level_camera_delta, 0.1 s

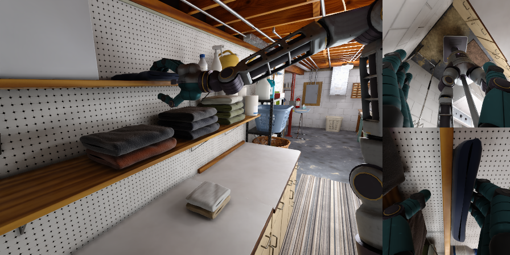R -138 -21 879, -81 -1 59, 1 -100 0, 91, tips 0 -58 232, 37 61 235, 0 61 235, -37 61 235. L 268 -23 66, 1 100 0, -14 0 99, 202, tips 0 120 232, 37 -117 234, 0 -117 234, -37 -117 234. Camera 1687, -1 21 98, 100 3 0

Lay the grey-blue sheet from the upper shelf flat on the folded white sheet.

R517504487500501500484t500500500i500491499m500490499r500490499 L500500500500500501500
